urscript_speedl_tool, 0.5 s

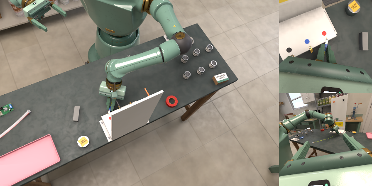R -289 804 680, 83 7 -55, -54 -10 -83, 110. L -27 977 347, -9 85 -52, -98 1 19, 9. Camera 1008, 10 91 40, 99 -11 0

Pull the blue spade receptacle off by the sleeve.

speedl(in_tool([0.000, 0.000, -0.001, 0.00, 0.00, 0.00]), a=5) # right
rq_move(0) # right
speedl(in_tool([0.000, 0.001, -0.002, 0.01, 0.00, 0.00]), a=5) # left
rq_move(255) # left
